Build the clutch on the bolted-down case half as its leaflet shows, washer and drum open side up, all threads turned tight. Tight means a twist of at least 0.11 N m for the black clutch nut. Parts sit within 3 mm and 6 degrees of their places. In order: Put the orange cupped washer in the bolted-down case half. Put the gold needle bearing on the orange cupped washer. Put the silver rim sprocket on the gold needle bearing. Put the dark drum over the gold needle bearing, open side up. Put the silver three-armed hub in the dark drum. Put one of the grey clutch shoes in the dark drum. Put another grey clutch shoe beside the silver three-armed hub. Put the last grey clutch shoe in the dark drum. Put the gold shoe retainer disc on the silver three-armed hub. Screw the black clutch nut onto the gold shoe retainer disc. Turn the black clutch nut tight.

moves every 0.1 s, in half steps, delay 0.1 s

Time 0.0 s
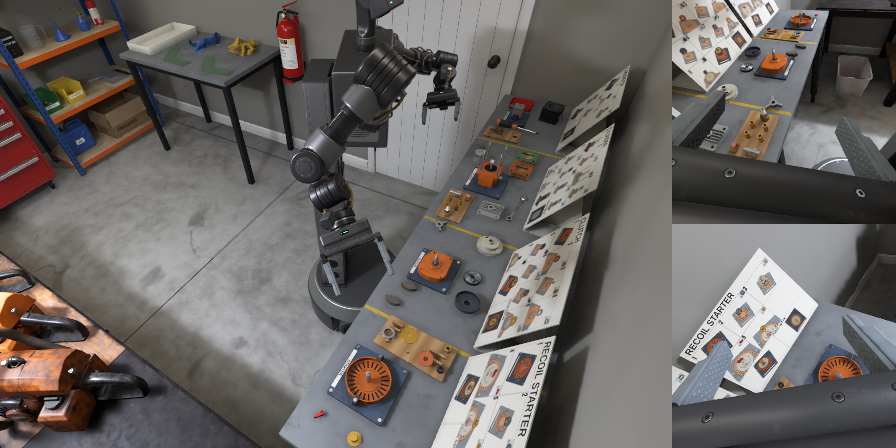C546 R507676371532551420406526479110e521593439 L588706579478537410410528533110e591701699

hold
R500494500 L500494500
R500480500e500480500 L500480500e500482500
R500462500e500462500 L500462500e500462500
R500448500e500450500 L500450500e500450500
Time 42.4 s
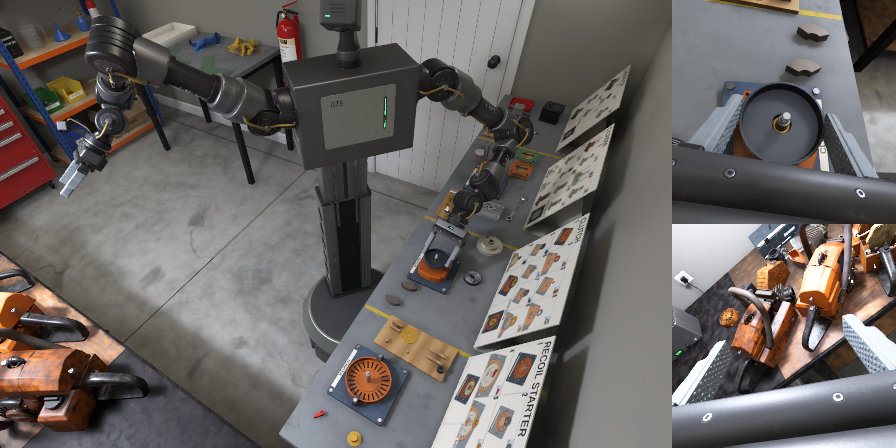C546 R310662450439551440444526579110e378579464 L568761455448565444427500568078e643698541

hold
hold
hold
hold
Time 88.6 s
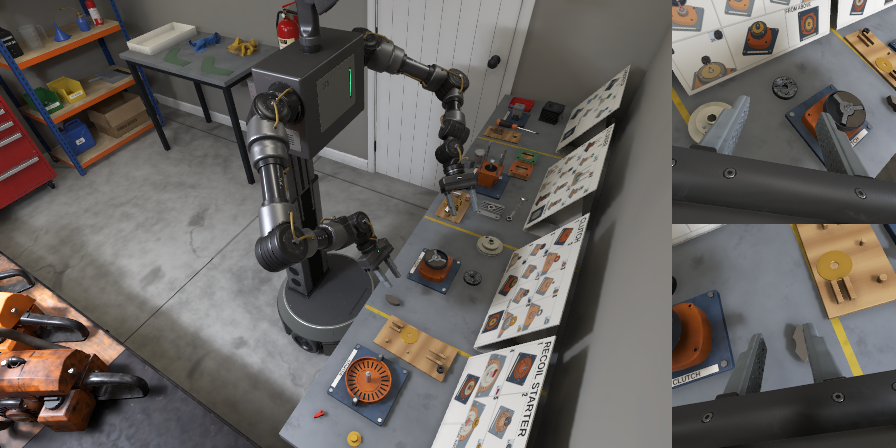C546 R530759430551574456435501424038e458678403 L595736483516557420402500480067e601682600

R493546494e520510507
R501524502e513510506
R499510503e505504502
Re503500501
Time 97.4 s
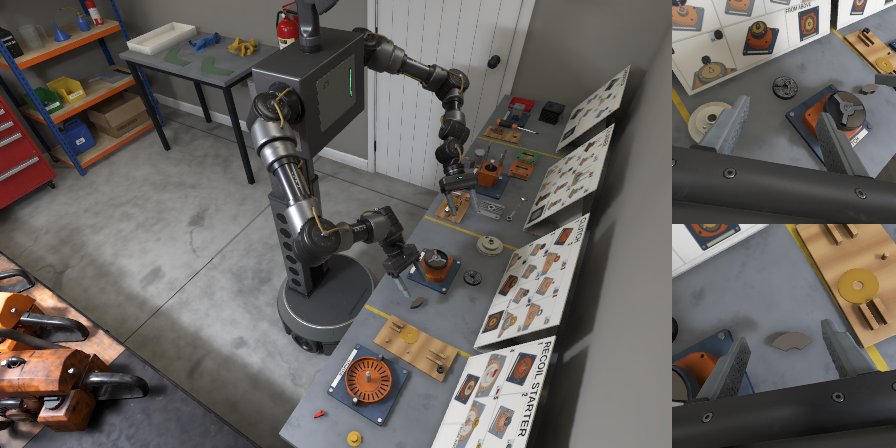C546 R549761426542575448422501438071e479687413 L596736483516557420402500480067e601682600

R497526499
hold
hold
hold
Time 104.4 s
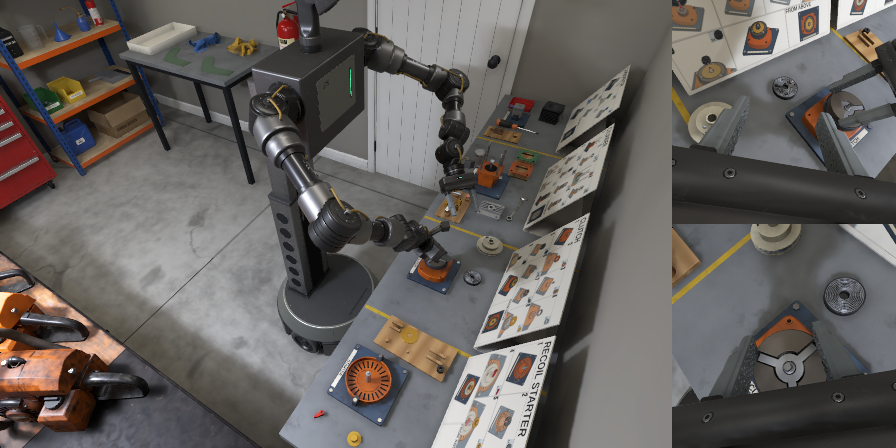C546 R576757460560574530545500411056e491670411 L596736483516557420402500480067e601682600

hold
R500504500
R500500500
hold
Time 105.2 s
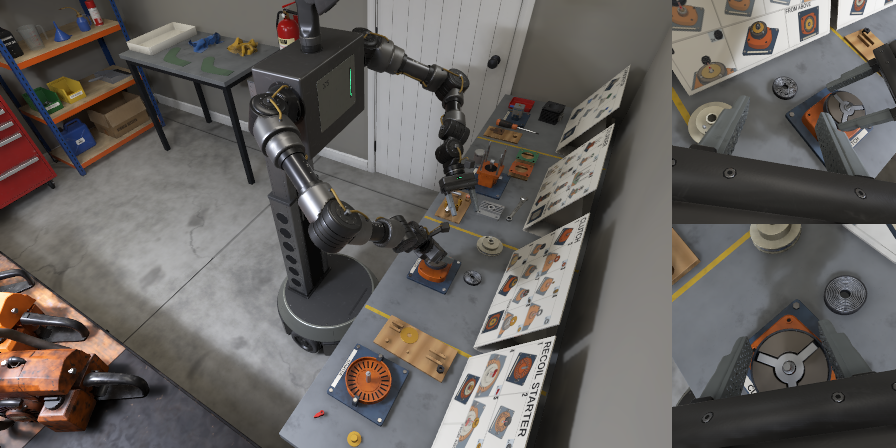C546 R576758460560574530545500411067e491671411 L596736483516557420402500480067e601682600

hold
R498482501
R497464499500502500503
R493436488502506499500
R480428471502512499500
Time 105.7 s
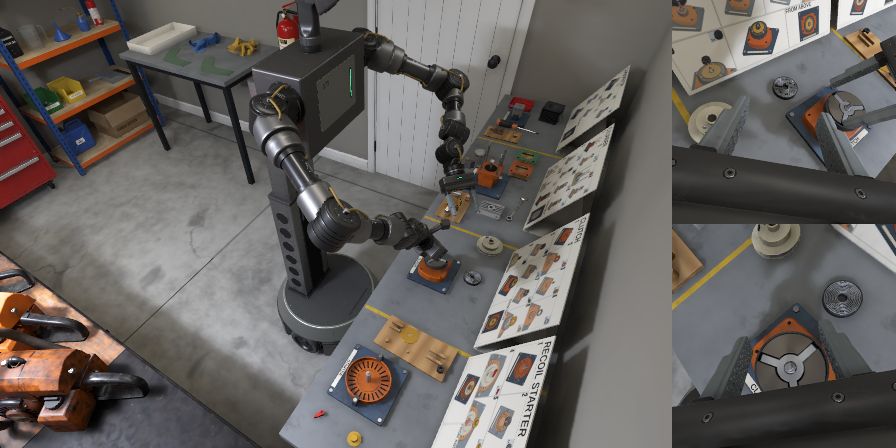C546 R576752459561574530544500410070e489667409 L596736483516557420402500480067e601682600

R463442440502524495500
R446470414501534493500e413484460
R436492396503540492500e402500466
R437498394503542490500e400502471
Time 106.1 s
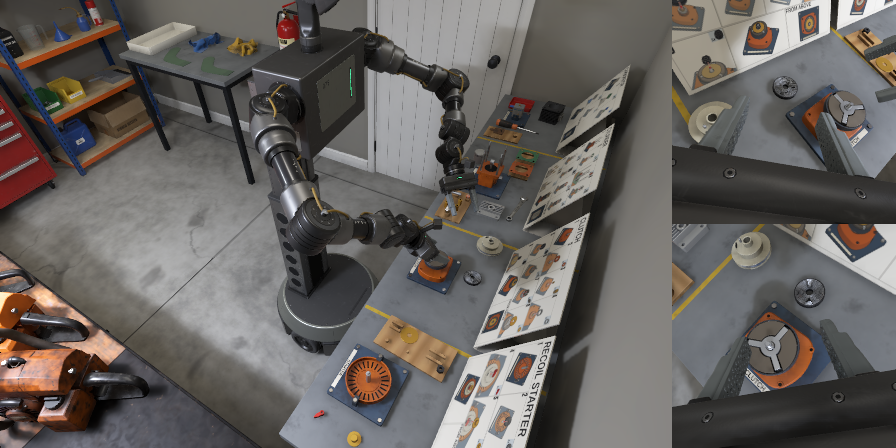C546 R565744442569570515521500402070e474662401 L596736483516557420402500480067e601683600

R437502394503542490500
R436504396501542491500
R437506398501540491500
R439512402499538492500
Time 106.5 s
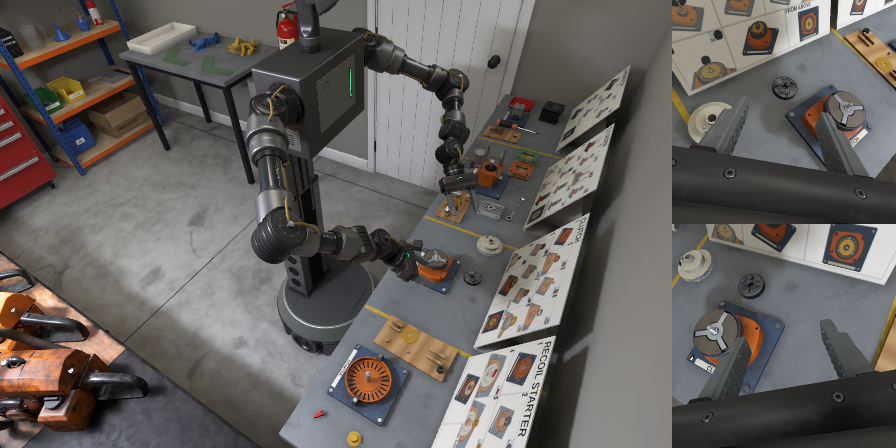C546 R553745422575566496494501400070e455664398 L596736483516557420402500480067e601682600

R442520405499536492500
R447530411497534493500e454516504
R453542422497530493500e468522506
R459550437498526494500e482528509
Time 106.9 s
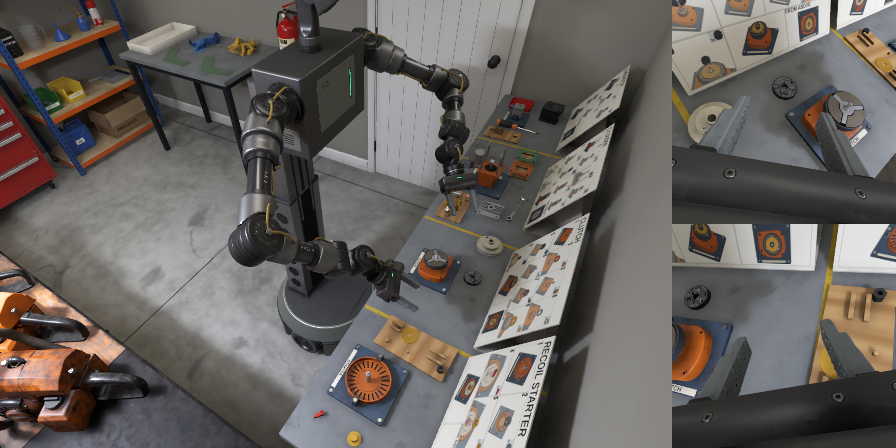C546 R543751405575562479472500404070e445667399 L596736483516557420402500480067e601682600

R464558443498522494500e492536512
R470558452498520494500
R479554470498514496500
R490544485
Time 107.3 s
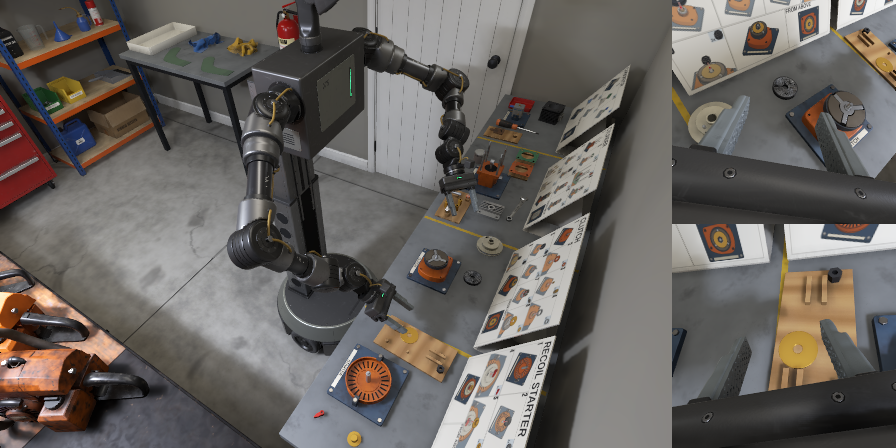C546 R538761397574560470462501408070e444674401 L596736483516557420402500480067e601682600

R498524494
R500510500
hold
hold
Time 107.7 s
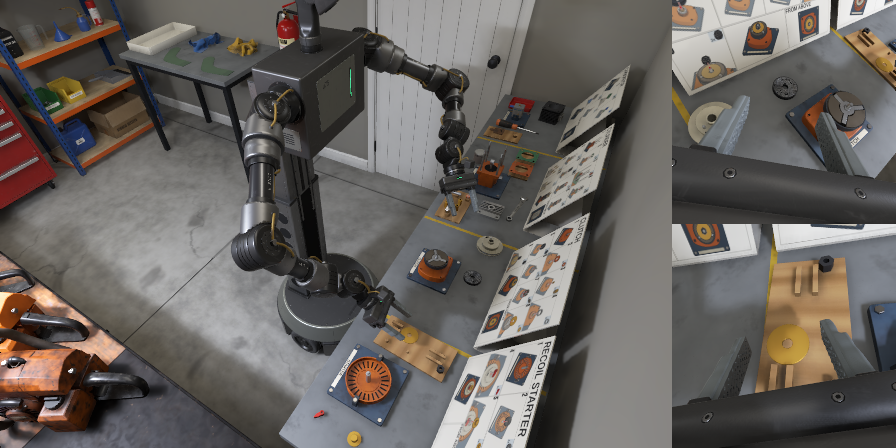C546 R538764397574560469461500408070e445676402 L596736483516557420402500480067e601682600

hold
R510512498
R519524494
R524538495
R519542494
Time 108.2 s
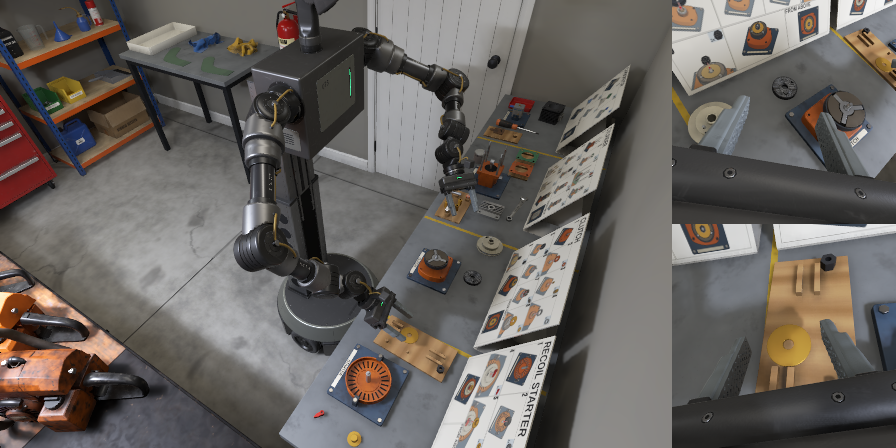C546 R540767396574560469461500408070e449679403 L596736483516557420402500480067e601682600

R512536497
R504522498
R498510501
hold
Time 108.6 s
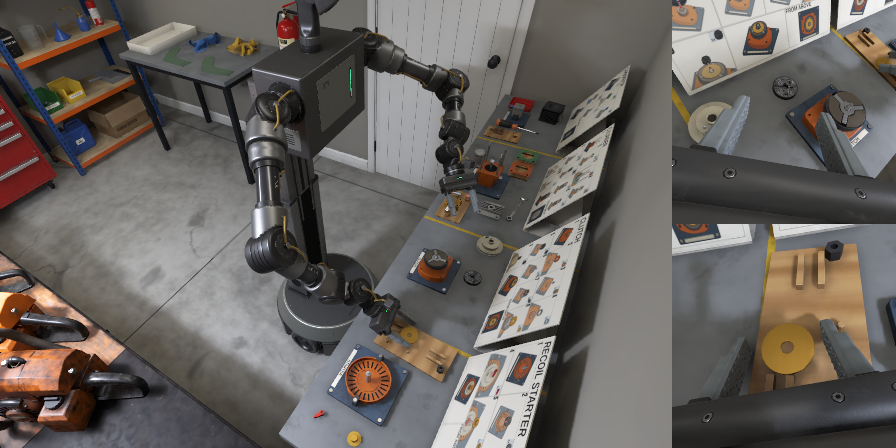C546 R542773395574560469461500408070e451683405 L596736483516557420402500480067e601682600

R500502500
R502502499501500502460
R500502500501500502460
R500502500500500500460
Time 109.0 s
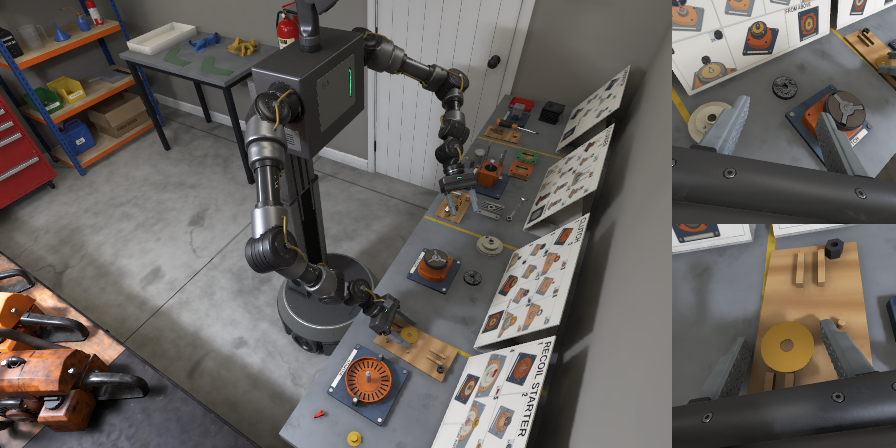C546 R542774396574560469461500408056e452683405 L596736483516557420402500480067e601682600

R497502499500500500460
R499502498500500500490
R499502498501500502490
R499502498501500502490
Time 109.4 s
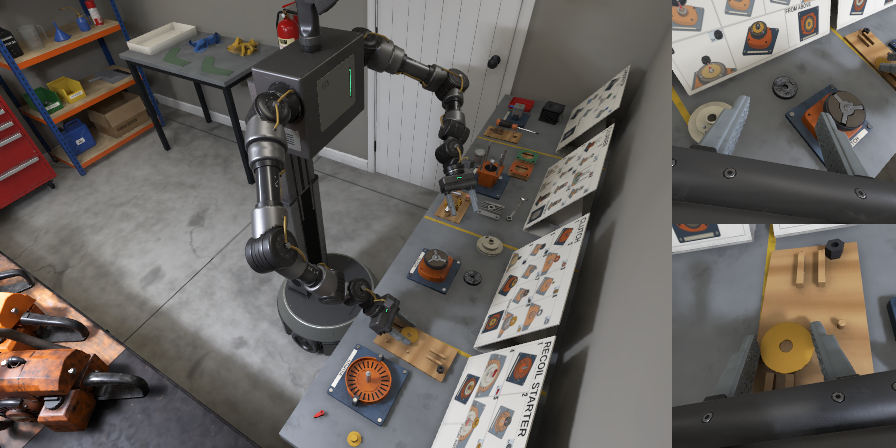C546 R542774396574560469461500408051e452683405 L596736483516557420402500480067e601682600

hold
R499502498500500500500
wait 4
R499484498
R501464502
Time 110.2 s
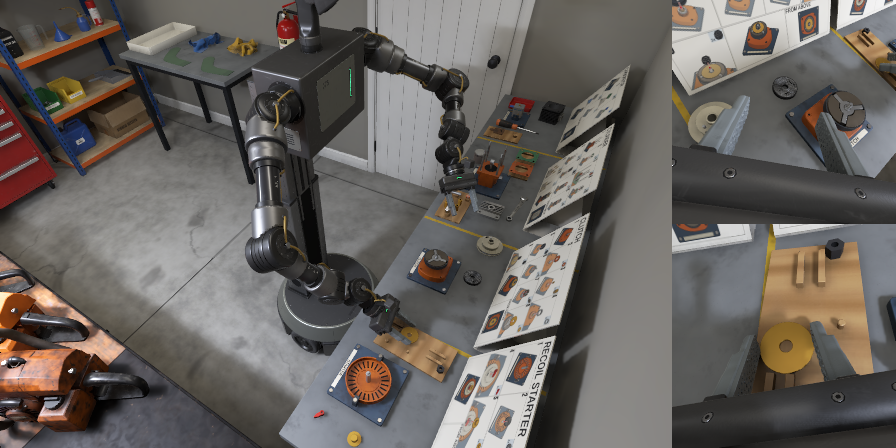C546 R542773395574560469461500408051e451682405 L596736483516557420402500480067e601682600

R509434516500496500500
R517416536500492500500e487448477
R528408558500486500500e494448479
R537416576500480500500e507458484
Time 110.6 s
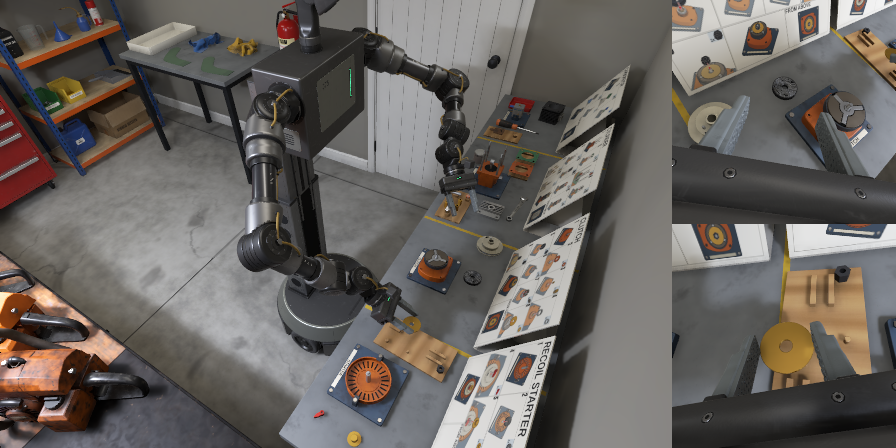C546 R545756403575560474467500405051e449673401 L596736483516557420402500480067e601682600

R547434595500476500500e520476492
R553454604500474500500e536490498
R557470613502472499500e549502504
R558480617502472499500e559508508
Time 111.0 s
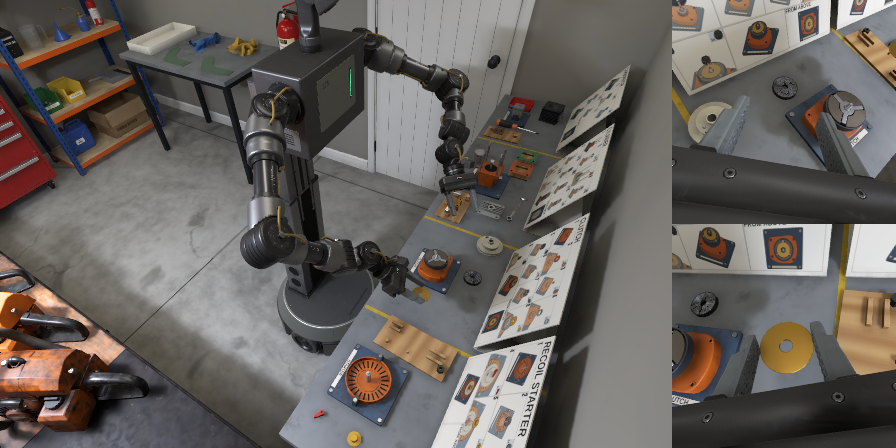C546 R554748421579560485482500402051e455671400 L596736483516557420402500480067e601682600

R554488618500472500500e565512512
R555490620500470500500e571512516
R554494618500470500500e575512521
R551498611500472500500e574512524
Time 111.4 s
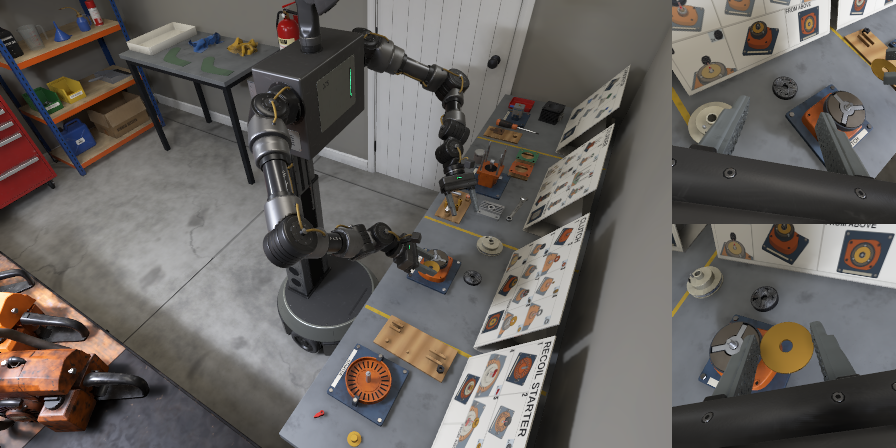C546 R565746444580560501501500400051e468673403 L596736483517557420402500480067e601682600

R542510587500478500500
R529522560500486500500
R513532532
R503532512
